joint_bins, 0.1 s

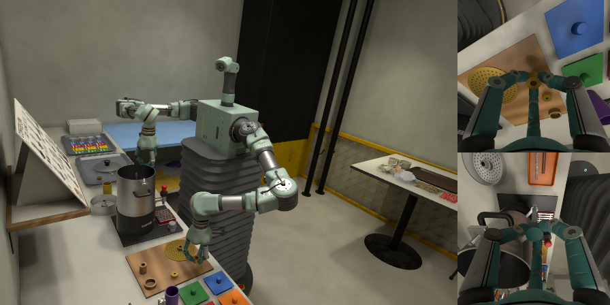R joints 88 27 -81 122 -129 121 88, 393 -76 1021, 1 0 -100, -83 56 -1, 22, tips 0 -18 146, 20 5 146, -11 14 145. L joints 56 67 -79 113 -137 91 111, 393 365 821, 0 0 -100, -1 100 0, 19, tips 0 16 146, 15 -9 146, -16 -9 146. Torso joints 399. Base. Camera 909 1034 1573, -63 -69 -35, -77 63 12

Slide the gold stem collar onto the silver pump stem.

128 128 129 129 127 129 132 14 128 128 128 127 129 127 127 127 128 128 128 128 128 128 128 128 7 128 128 128 128 128 128 128 128 128 128 128 128 128
